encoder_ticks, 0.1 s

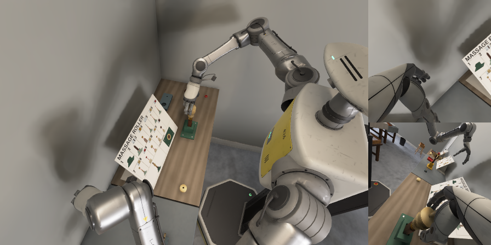R joints 69 74 -92 103 -53 41 106, 512 -219 218, 2 0 -100, 0 100 0, 61, tips 12 12 134, 25 89 135, 7 90 135, -11 43 70. L joints 23 53 -2 126 48 -98 36, 582 398 340, 0 0 -100, -100 0 0, 104, tips 9 10 133, 25 -112 135, 7 -113 135, -11 -113 131. Torso joints 839. Base. Camera 302 432 982, 21 -56 -80, -91 -40 4
2828,2895,1005,3221,1447,2512,3258,61,12,12,134,25,89,135,7,90,135,-11,43,70,2310,2655,2022,3486,2591,936,2454,104,9,10,133,25,-112,135,7,-113,135,-11,-113,131,839,0,0,2048

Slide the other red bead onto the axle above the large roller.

2845,2907,1009,3232,1450,2525,3271,62,12,12,134,25,89,135,7,90,135,-11,43,70,2310,2655,2022,3486,2591,936,2454,104,9,10,133,25,-112,135,7,-113,135,-11,-113,131,839,0,0,2048
